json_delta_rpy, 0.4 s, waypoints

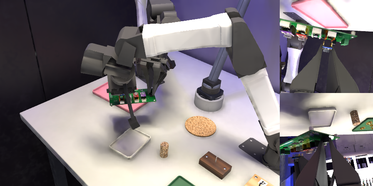R 232 -44 981, 57 34 -75, -51 86 0, 11. L 321 -74 996, -41 -69 -60, 88 -48 -4, 14. Camera 703 510 1466, -51 -66 -56, -80 60 1

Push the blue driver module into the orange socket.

{"right": {"position": {"x": 0.0, "y": 0.1, "z": 0.1}, "rotation": {"roll": 0.0, "pitch": 0.0, "yaw": -0.1}, "grip": 0.01}, "left": {"position": {"x": 1.6, "y": -1.4, "z": 1.2}, "rotation": {"roll": 0.1, "pitch": 0.2, "yaw": 0.1}, "grip": 0.06}}
